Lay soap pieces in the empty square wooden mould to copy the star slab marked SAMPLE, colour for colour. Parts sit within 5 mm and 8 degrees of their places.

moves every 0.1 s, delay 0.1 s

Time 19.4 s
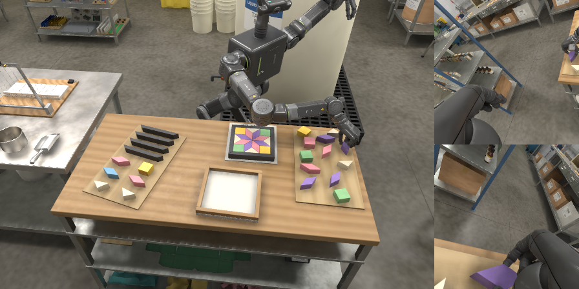C543 R646770529500600500587500451017t516524624i515568625m506544566r491541558l479540553e546729537 L646669653500600500433500574096t515512623i521394624m504394625r487393622l472396602e657675720

R476458488m500501498r499501499l500501498e481478489
R460467479500503500500e466484485
R449481474500504500500e455494484
R443495470500505500500t500513497r500501499e449502486
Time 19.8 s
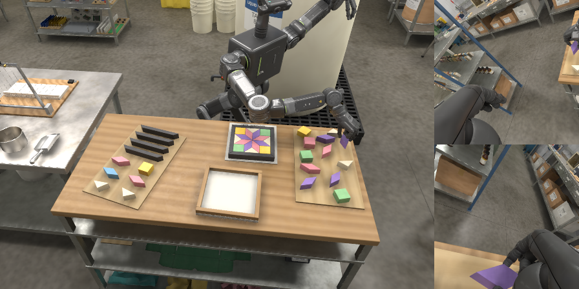C543 R639756525500600500587499450017t516524624i515568625m506544563r490542557l478542551e539722534 L646669654500600500433500574096t515512623i521394624m504394625r487393622l472396602e657675720

R443499469501505500500e447502489
R443499469501505500500
R443499470500505500500
R442499470500505500500
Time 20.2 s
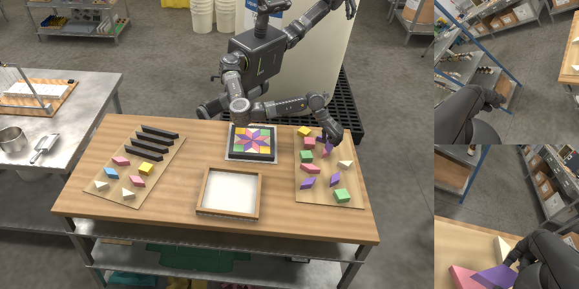C543 R618755514501600500583499444017t515524624i515568625m506545563r490543556l478542551e520723529 L645669653500600500433500574096t515512623i521394624m504394625r487393622l472396602e657675720

R443499470500505500500
R443499469500505501500
R443499469500505501500e453495507
R443499470500504500500e454494509
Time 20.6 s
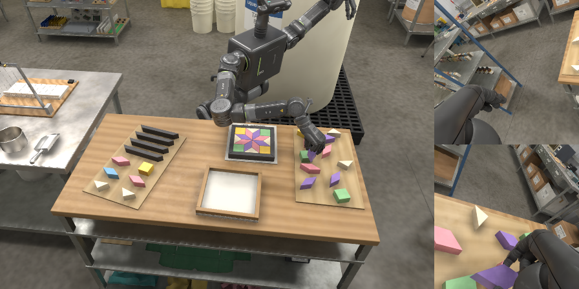C543 R596755502501600500579499439017t515524624i515568625m506545563r490543556l478542551e500723529 L645669653500600500433500574096t515512623i521394624m504394625r487393622l472396602e657675720

R443499469500505500500e456494511
R443500470501505500500e461495512
R443499469501505501500
R443499470500505500500
